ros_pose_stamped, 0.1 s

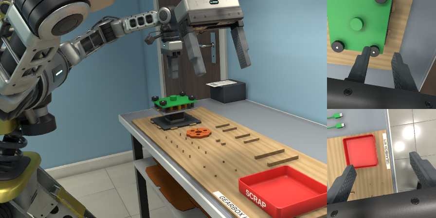R 476 -326 286, 14 -37 -92, -93 -36 0, 86. L 448 285 171, 0 0 -100, -20 98 0, 34. Base. Camera 328 -906 378, 6 96 -27, 99 -9 -8
right_pose: {position: {x: 0.4759, y: -0.3259, z: 0.2861}, orientation: {x: 0.808, y: -0.553, z: 0.165, w: 0.113}}
right_gripper: {position: 0.0860}
left_pose: {position: {x: 0.4479, y: 0.2854, z: 0.1709}, orientation: {x: -0.102, y: 0.995, z: 0.002, w: 0.001}}
left_gripper: {position: 0.0344}
base: {forward: 0.0000, left: 0.0000, turn_left: 0.000}

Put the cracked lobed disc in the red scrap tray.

right_pose: {position: {x: 0.4776, y: -0.2636, z: 0.2860}, orientation: {x: 0.778, y: -0.605, z: 0.133, w: 0.103}}
left_pose: {position: {x: 0.4184, y: 0.2910, z: 0.1750}, orientation: {x: -0.244, y: 0.970, z: 0.002, w: 0.000}}
